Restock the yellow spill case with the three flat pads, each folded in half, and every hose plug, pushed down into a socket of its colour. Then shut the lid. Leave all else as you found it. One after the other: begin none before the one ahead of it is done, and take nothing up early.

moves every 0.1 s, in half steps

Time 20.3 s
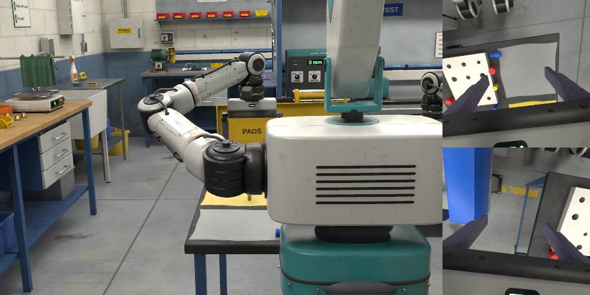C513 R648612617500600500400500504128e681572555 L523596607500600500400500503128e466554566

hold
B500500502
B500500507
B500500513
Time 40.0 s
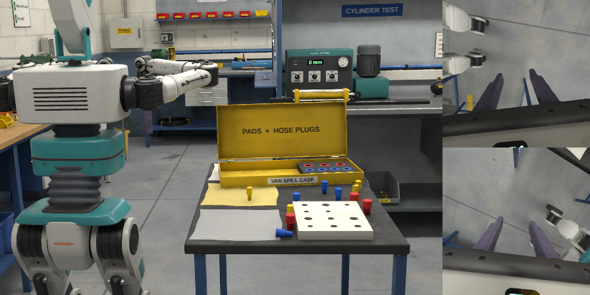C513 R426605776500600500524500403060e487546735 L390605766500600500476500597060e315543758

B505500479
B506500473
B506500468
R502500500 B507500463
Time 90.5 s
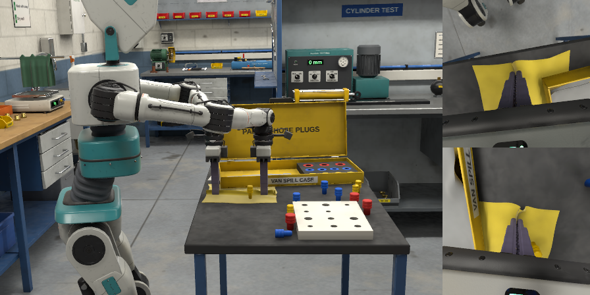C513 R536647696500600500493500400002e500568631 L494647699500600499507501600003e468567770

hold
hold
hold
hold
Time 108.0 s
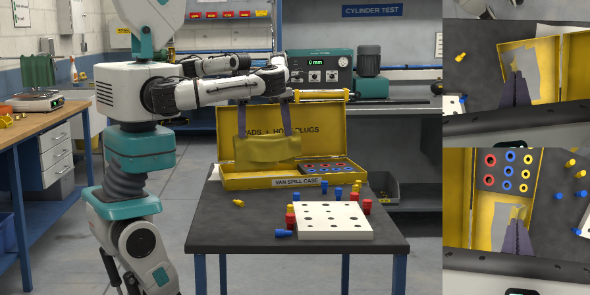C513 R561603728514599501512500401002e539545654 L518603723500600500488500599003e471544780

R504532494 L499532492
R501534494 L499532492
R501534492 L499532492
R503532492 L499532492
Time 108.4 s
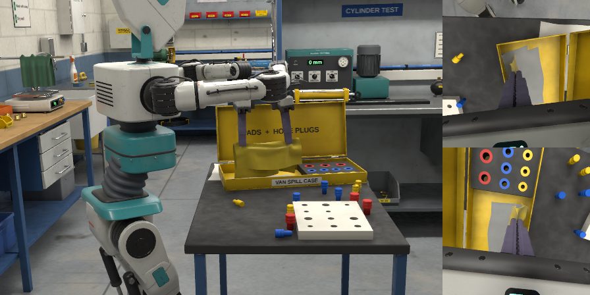C513 R561610726514599501512500401002e540549652 L518610721500600500488500599003e472548780

R502526498 L498526498498500500500
R499520506498500498500 L498520506496500500500
R499516512494500498500 L497518510494500501500
R501516510 L497518510
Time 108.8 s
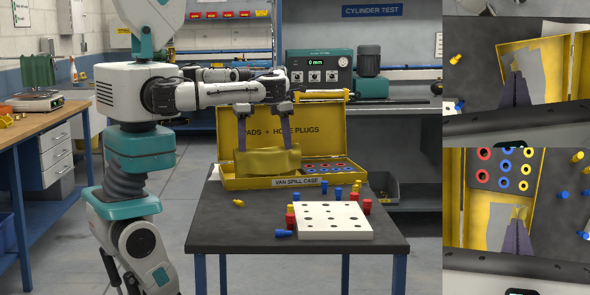C513 R561614728514599499512497401002e540551654 L518615722500600497488503599003e471552782

R501516510496498500500 L499516510496500500500
R499516510 L497516510
R499514512498500498500 L497516512
R499514510 L497514512498498500500
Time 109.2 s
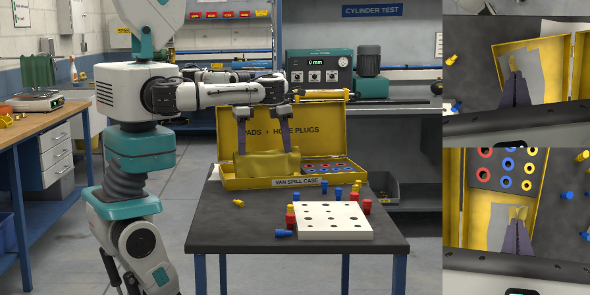C513 R560618730514599497512495401002e539552657 L518618724501600496488504599003e469554784

R502516504498500500500 L498514504
R502516496 L498516496498500502500
R501516492498500500500 L501518492498500502500
R503516492498500498500 L501516494498500500500
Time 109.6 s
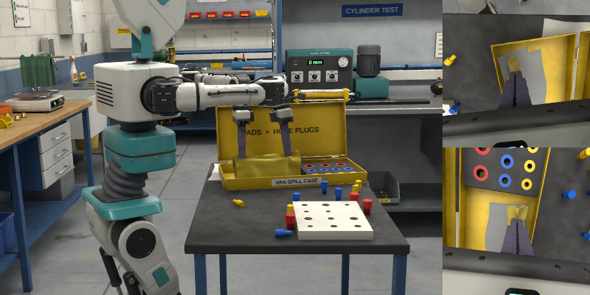C513 R560622729514599496512494401002e539554658 L518622724501600494487506599003e469557785

R502510496 L500510496
hold
R500500500
L498500500
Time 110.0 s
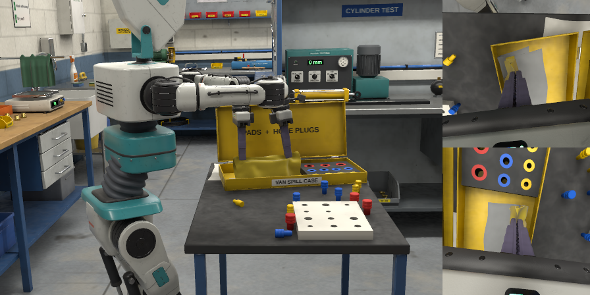C513 R561623729514599495512493401002e539554658 L518622723501600494487506599003e469557785

hold
hold
hold
hold
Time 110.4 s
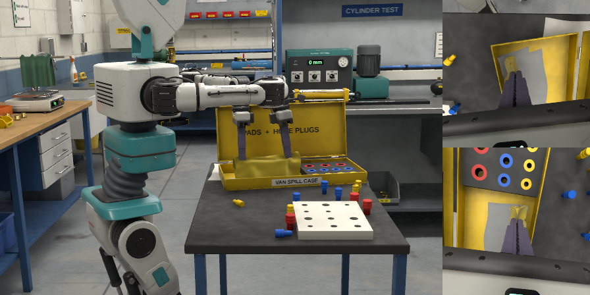C513 R560623729514599495512493401002e539554658 L518622723501600494487507599003e469557785

R502496500 L498496500
R502484496 L500484496
R503470490 L501470490
R503464488502500500500 L499464488502500502500e509474487
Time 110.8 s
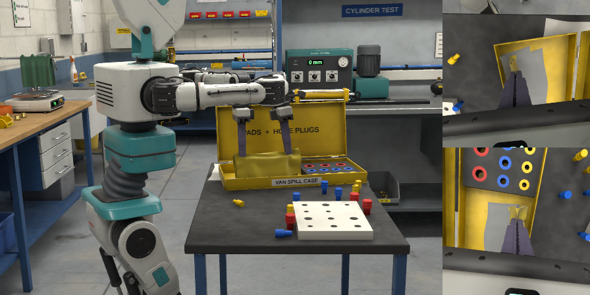C513 R561618728514599496512494401002e539553657 L518618722501600494487506599003e469556784

R503464488e503490490 L499464488e509472485
R503464486e502482482 L501466486502500500500
R503468484 L501468486
R503468484 L501468484
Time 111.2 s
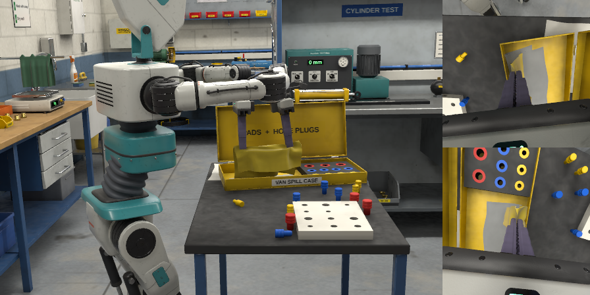C513 R561611725514599496512495401002e540549653 L518610719501600495487505599003e471550781

R503470484 L501472484
R501482490 L499484492
hold
R502506502 L500506502
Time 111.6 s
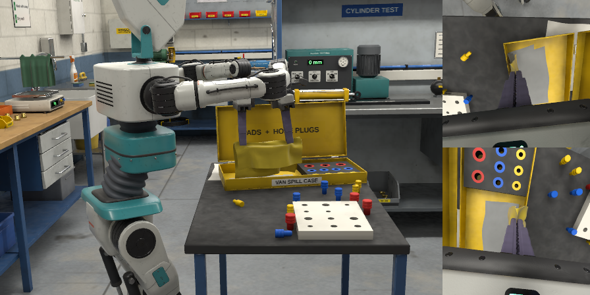C513 R561608723514599496512495401002e540547652 L519608718501600495487505599003e472549780

R502514504 L500516504
R502518504 L500520504
R499518506 L498518506
R499514512 L497514514
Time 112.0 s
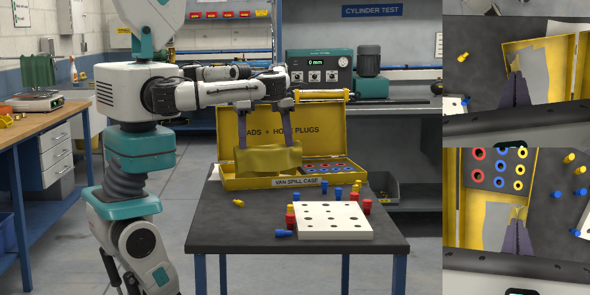C513 R561611724514599496512494401002e540549653 L519611718501600495487505599003e471550780

R498510520 L496512522498500502500
R498508526498498498500 L496510526
R498508526 L496508526498500500500
R498510526498500500500 L496510526498500500500
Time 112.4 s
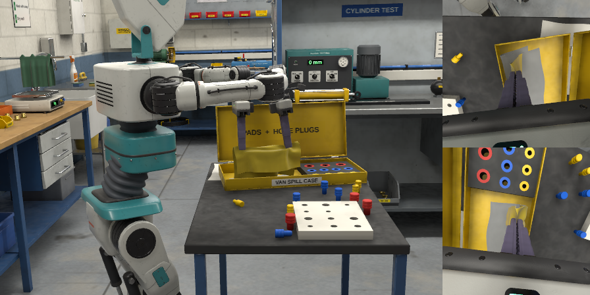C513 R560613730514599495512493401002e539550658 L518613724501600493487507599003e469552785

R498512528498500500500 L496512528498500500500
R497512530498500498500 L495512530498500500500
R498512528498500498500 L496512528
R498512518 L496512518498500502500
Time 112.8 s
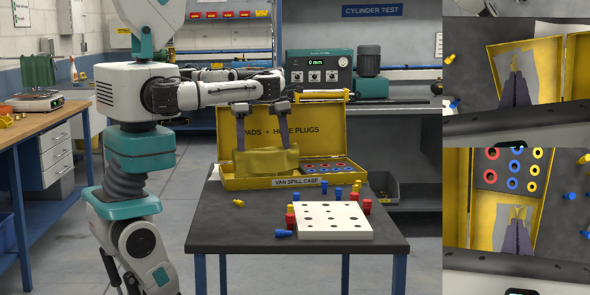C513 R560616736514599493512491401002e537551666 L517616730502600492487508599003e465554790

R501512506 L498514506
R502514502 L500514500
R502512500 L500512502
R500508500
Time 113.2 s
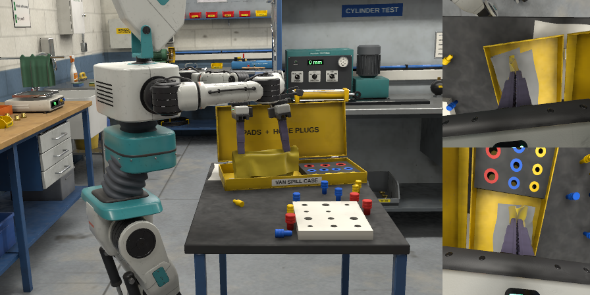C513 R560619736514599493512492401002e537552667 L517619731501600491487509599003e465556791

R500502500 L498502500
hold
hold
hold
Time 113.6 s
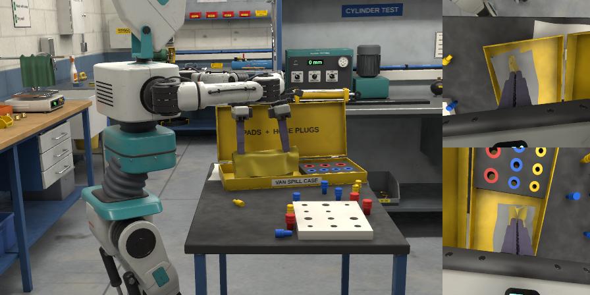C513 R560619736514599493512492401002e537552667 L517619731501600491487509599003e465556791

hold
hold
hold
R503488492 L501488492
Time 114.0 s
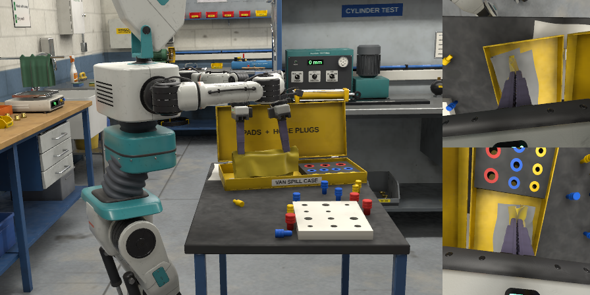C513 R560619736514599493512491401002e537552667 L517619731501600491487509599003e465556791

R504476482 L502476482502500500500e511478487
R504470478502500500500 L502470478
R504474478504500500500 L502474478502500500500
R504484472 L502484472502500502500
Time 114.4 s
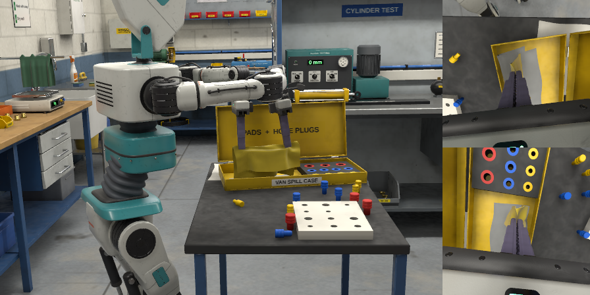C513 R560613732514599495512493401002e538550662 L518613727502600493487507599003e467552788

R505494464502500500500 L503494464504500502500
R506498458 L504498458
R505500460502500500500 L503500462502500500500
R504504476 L502506476
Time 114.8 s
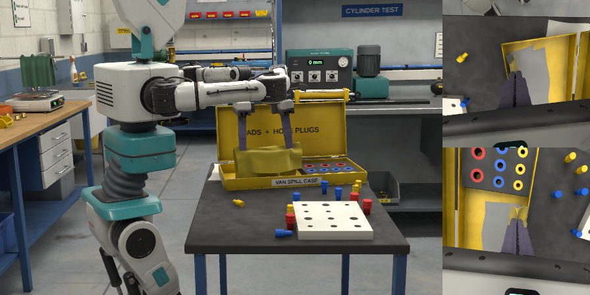C513 R561613723514599497512495401002e540550652 L519612718501600495487505599003e471551780

R503510490 L501512490
R502514498 L500514498
R502516500 L500514500
R499516506 L498516506
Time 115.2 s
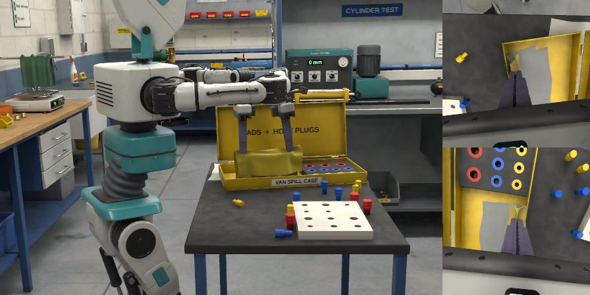C513 R561616723514599496512495401002e540551651 L519615717501600495487505599003e472553779

R499514514 L497516516
R498508522 L496510524
R498502524498498500500 L496504524498500500500
R498500524 L496500524
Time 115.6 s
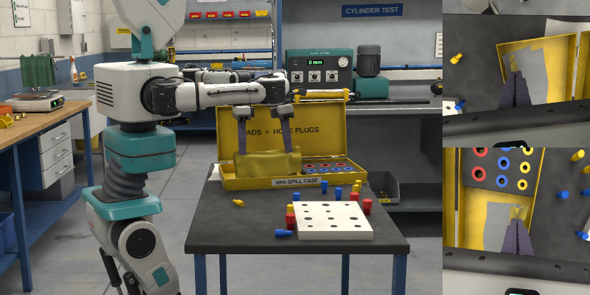C513 R561617727514599496513494401002e540552655 L518617722501600494487506599003e470554783

R498500524498500498500 L496500524
R498500524 L496502524498500502500
R498500524 L496502524
R498500524498500498500 L496500526498500500500
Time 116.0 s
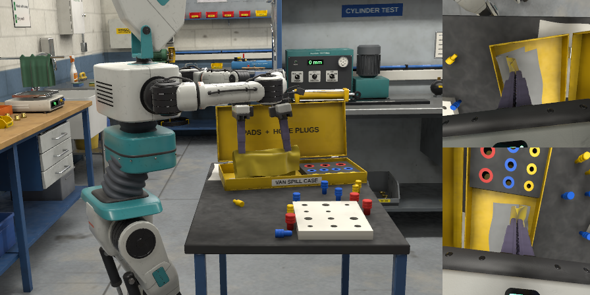C513 R560617733514599495512493401002e538552661 L517617727501600493487507599003e467555787

R498500524 L496500524
R498500524 L496500524498500500500
R498500522498498500500 L496500522
R499500514 L497500514
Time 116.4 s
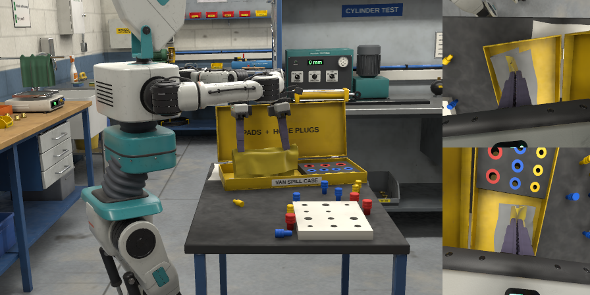C513 R559617738514599493513491401002e536552668 L517617732502600492487508599003e464555792

Le498492504
L500500500500500502500
hold
hold
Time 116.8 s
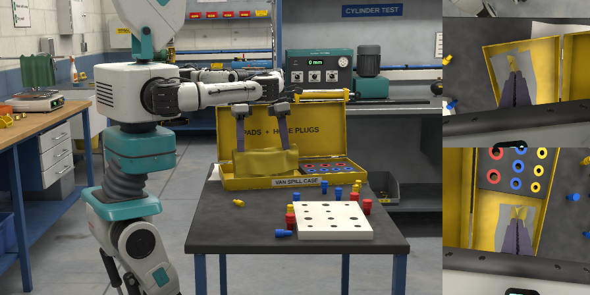C513 R559617738515599493513491401002e536552668 L517617732501600492487509599003e464554792

L498500500
hold
hold
hold
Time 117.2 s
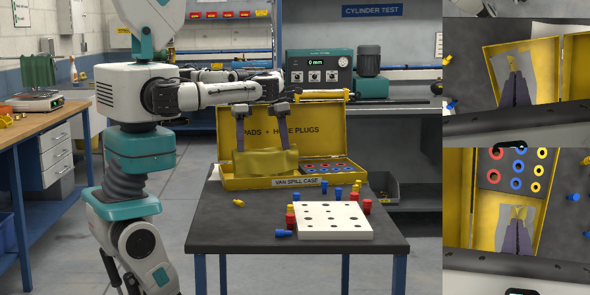C513 R559617738515599493513491401002e536552669 L517617732501600492487509599003e464554792

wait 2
R502500500
hold
R502502500 L500502498
R502508498 L500508496
R502514494 L499514494
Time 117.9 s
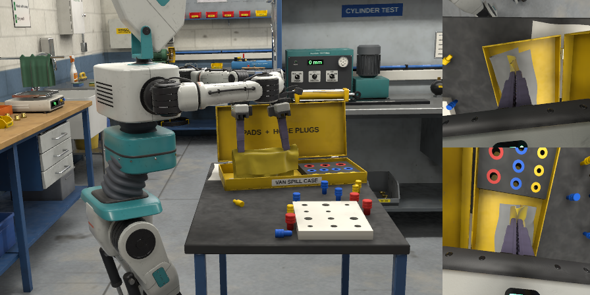C513 R559618738514599493513491401002e536552668 L517618732501600492487508599003e464555792

R503514492 L499516494
R503514492 L501514492
R503516490 L501516490
R503516488 L501516488
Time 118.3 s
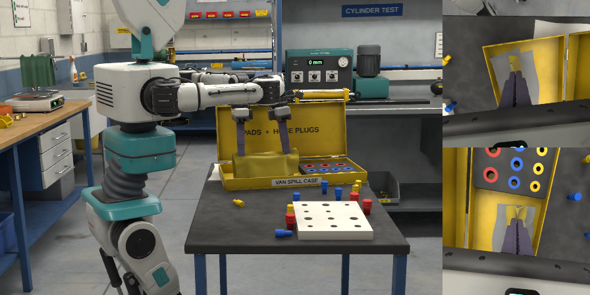C513 R560621736514599493513491401002e537554667 L517621730501600492487508599003e465557791

R503516486 L499516486
R501516490 L499516490
R500516500 L498518500498500500500
R501516510498500498500 L497518510
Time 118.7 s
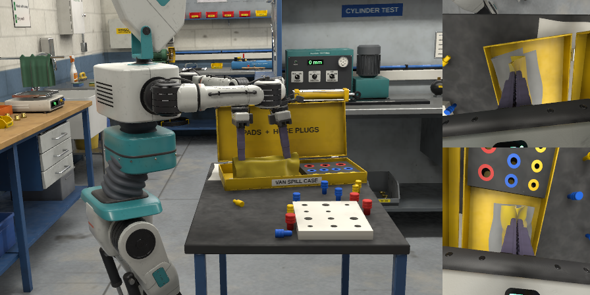C513 R560625734514599493513491401002e537556665 L517625729501600491487509599003e465559790

R499516514 L497518514498500500500
R499516514498500500500 L497518514
R499518516498500500500 L497518516498502502500
R498518522 L496518520
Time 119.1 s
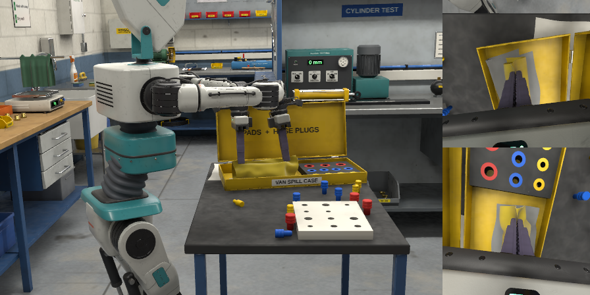C513 R559629737514599491512489401002e535558670 L517628732501599490488510599003e463561792

R498518524498500498500 L496518524498500500500
R498518522 L496518524
R498518522 L496518522498500500500
R498518522498498500500 L496518522
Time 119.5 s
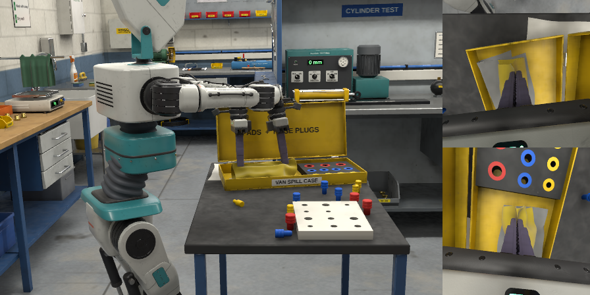C513 R559633742515598490512488401002e533560676 L516632737502599489488512599003e460563796

R500516520 L496518520498500500500
R498514518498500498500 L496516518
R499514516 L496514518498500502500
R498514518 L496514518
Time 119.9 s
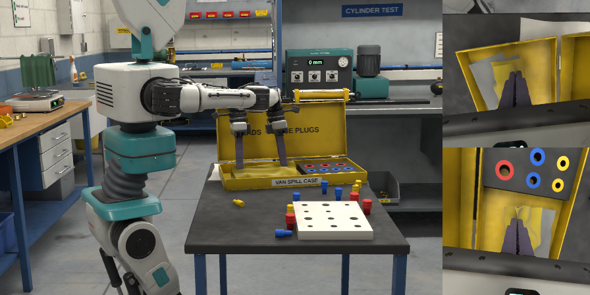C513 R558636746515598489512487402002e529561682 L516636741502599487488513598003e457566798

R500514518 L498516518498500500500
R499514514498500498500 L497514516
R499508508
L500502502
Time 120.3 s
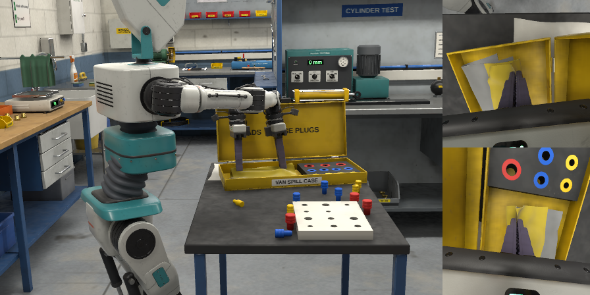C513 R558639749515598488512486402002e526563686 L515639744502599486488514598003e455567800

hold
hold
hold
R502498500500500500526 L498498502500500500526
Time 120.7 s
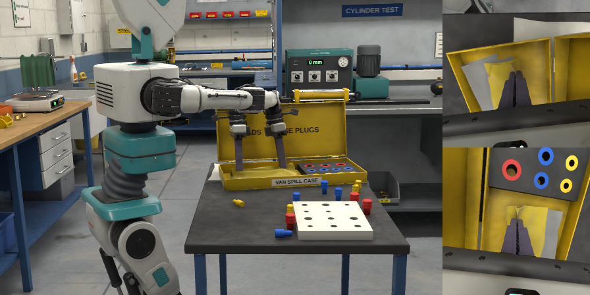C513 R558639749515598488512486402002e526563686 L515639744502599486488514598003e455567800

R502498502
R502498504 L500498504
R500496504 L500498504
R497494508502498500500 L499494508502500502500
